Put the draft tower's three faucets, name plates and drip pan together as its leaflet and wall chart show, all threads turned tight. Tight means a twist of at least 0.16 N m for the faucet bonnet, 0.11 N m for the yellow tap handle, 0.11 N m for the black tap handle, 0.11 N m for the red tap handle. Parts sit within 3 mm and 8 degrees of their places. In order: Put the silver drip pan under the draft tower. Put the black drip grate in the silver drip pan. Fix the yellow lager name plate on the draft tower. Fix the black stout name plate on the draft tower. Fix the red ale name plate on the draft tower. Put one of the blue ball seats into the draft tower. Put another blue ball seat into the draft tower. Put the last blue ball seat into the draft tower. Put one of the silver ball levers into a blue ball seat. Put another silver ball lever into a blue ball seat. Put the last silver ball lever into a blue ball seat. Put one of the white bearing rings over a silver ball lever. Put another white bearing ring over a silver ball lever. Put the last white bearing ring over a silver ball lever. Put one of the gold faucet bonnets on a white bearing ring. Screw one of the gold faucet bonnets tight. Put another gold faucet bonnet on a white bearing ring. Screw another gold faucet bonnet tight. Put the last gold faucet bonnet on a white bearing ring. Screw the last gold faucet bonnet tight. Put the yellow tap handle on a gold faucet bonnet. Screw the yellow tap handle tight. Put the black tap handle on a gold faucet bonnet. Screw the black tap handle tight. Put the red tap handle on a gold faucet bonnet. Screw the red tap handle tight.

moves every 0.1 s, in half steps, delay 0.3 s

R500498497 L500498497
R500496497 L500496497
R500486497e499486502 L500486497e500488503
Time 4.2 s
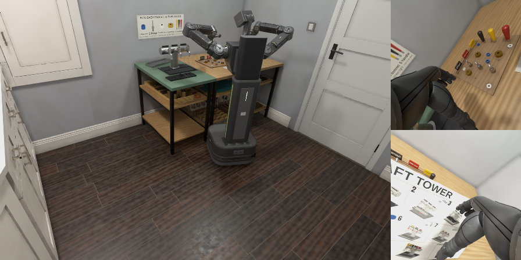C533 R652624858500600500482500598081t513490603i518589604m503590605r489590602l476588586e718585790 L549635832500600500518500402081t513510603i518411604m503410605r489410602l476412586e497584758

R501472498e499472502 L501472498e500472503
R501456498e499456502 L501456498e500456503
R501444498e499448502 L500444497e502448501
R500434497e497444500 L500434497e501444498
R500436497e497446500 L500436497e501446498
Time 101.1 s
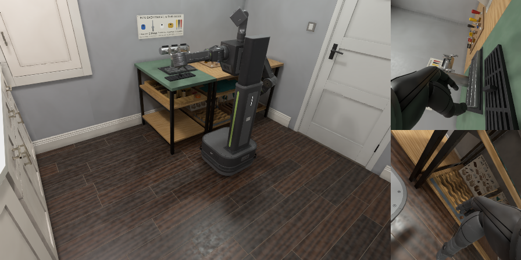C533 R642774769519598505432510573081t513490603i518589604m503590605r489590602l476588586e676671713 L478660750458573554465542416018t513482604i513439605m505463563r492466556l482468550e485612637

L502456502496512515500
L505440505495520523500
L507440509494526529500
L508456517492530533500
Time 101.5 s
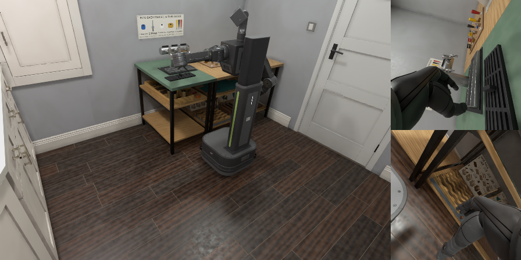C533 R642774770519598505432510573081t513490603i518589604m503590605r490590602l476588586e675671713 L478660750458573554464541416018t513482604i513439605m505463563r492466556l482468550e485612637

L511482525493532535500
L515518534493534535500
L516550540493532535500
L516576546494528531500
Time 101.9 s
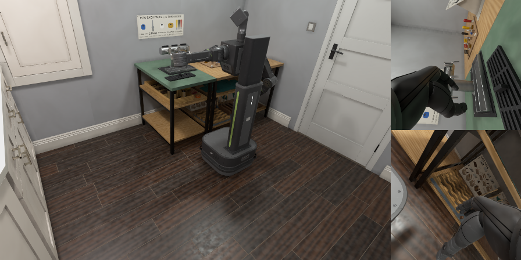C533 R642774769519598505432510573081t513490603i518589604m503590605r489590602l476588586e675671713 L479650751454568557448532421018t513482604i513439605m505463563r492466556l482468550e486611636

L519592548494524529500
L518588542495522525500
L515576534495520523500
R500500500 L511556523497516519500
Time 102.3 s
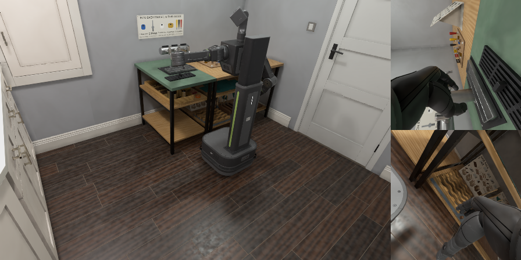C533 R642774770519598505432510573081t513490603i518589604m503590605r489590602l476588586e675671713 L481658759452561564428514432018t513482604i513439605m505463563r492466556l482468550e480614647

L508540513496512515500
L505524505497508508500
hold
hold
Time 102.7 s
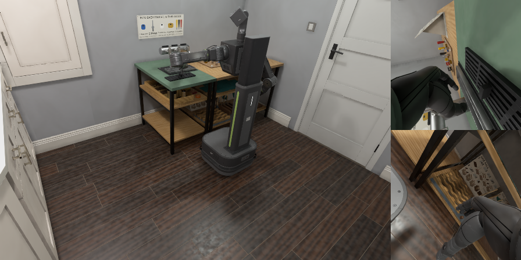C533 R642774770519598505432510573081t513490603i518589604m503590605r489590602l476588586e675671713 L483670764452557567420504440018t513482604i513439605m505463563r492466556l482468550e478617653

hold
hold
L494514499500496500500
L488528498500494500500
